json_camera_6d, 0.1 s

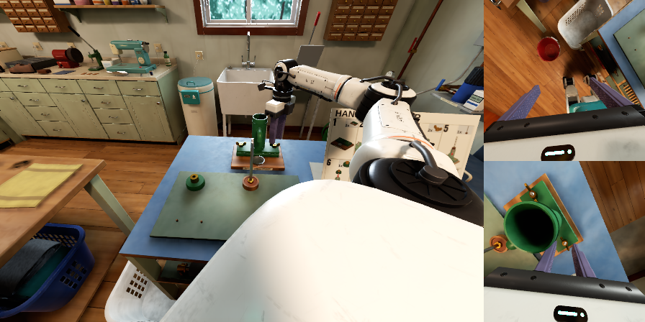R 142 -95 730, 0 77 64, 68 -47 56, 40. L -310 195 85, 0 76 65, 57 -53 62, 128. Base. Head -55 40. Camera 492, 0 -76 -65
{"right": {"position": [0.142, -0.095, 0.730], "rotation": [-0.730, -0.441, 0.523, 0.684, -0.467, 0.561], "gripper": 0.040}, "left": {"position": [-0.310, 0.195, 0.085], "rotation": [-0.819, -0.370, 0.438, 0.573, -0.530, 0.625], "gripper": 0.128}, "base": [0.000, 0.000, 0.000], "head": [-0.957, 0.701]}

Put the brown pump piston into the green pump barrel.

{"right": {"position": [0.137, -0.125, 0.694], "rotation": [-0.730, -0.446, 0.519, 0.684, -0.472, 0.557], "gripper": 0.040}, "left": {"position": [-0.310, 0.195, 0.085], "rotation": [-0.819, -0.370, 0.438, 0.574, -0.530, 0.625], "gripper": 0.128}, "base": [0.000, 0.000, 0.001], "head": [-0.957, 0.701]}
